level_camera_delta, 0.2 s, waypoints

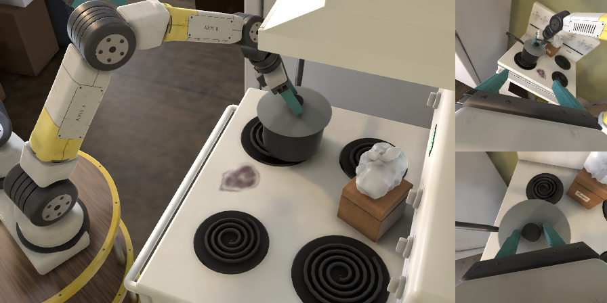R 149 905 1042, 48 88 7, 13 0 -99, 60. L -304 704 1161, 78 59 -20, -14 -15 -98, 110. Camera 1082, -2 72 69, 100 3 0

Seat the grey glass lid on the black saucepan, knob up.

R500500500500500500516 L500500500500500500500
